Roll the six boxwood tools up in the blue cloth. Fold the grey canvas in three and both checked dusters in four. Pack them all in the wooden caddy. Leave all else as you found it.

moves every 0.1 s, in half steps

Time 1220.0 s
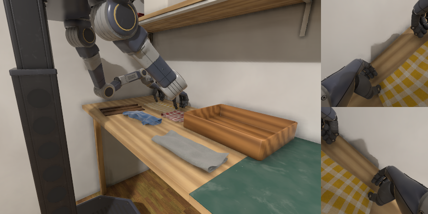C515 R533573518509599508573488568028t515525624i521568625m504568625r487569622l472571609e514524417 L501573562510599506413511452029t515475624i521431625m504431625r488430622l472429609e423544492

R501486498504500495500i500504500m500504500r500504500 L501486498503500495500
R499480497504500497500 L499478497503500495500
R497476496503500499500t500497500i500503500m500502500r500503500l500502500 L497474496t500504500i500496500m500496500r500496500l500496500
R495470493t500491500i500508500m500508500r500508500l500508500 L495470493t500508500i500492500m500492500r500492500l500492500
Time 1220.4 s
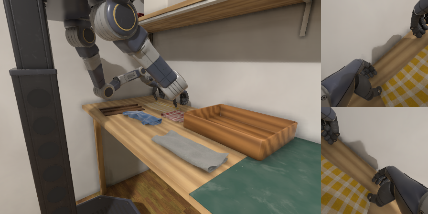C515 R532569518511599510572485568036t515521625i521573625m504573625r487573622l472575609e515525416 L500569562512599507413514452038t515480624i521426625m504426625r487426622l472424610e422544492

R489466490i500508500e512492499 L490466488499500502500
R483464485497500501500 L481464484498500504500
R477464482496500503500 L478464481498500504500
R477468484498500504500 L480468481498500504500
